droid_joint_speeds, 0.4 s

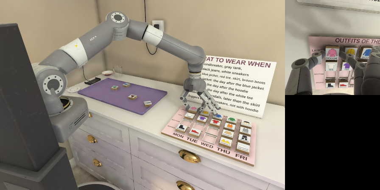R joints 21 63 -54 79 32 72 4, 457 -532 47, -1 -6 -100, -28 -96 6, 41, tips 0 -34 176, 30 119 162, 0 31 178, -30 116 164. Torso joints 732. Base. Camera -382 -500 533, 85 26 -45, 27 -96 -4

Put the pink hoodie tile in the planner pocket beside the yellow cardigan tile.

[0.01, 0.01, 0.01, 0.00, 0.02, -0.02, 0.00, 0.75, 0.000, 0.000, 0.000, 0.000, 0.000, 0.000, 0.000, 0.000, 0.000, 0.000, 0.000, 0.000, 0.000, 0.000, 0.000, 0.000]
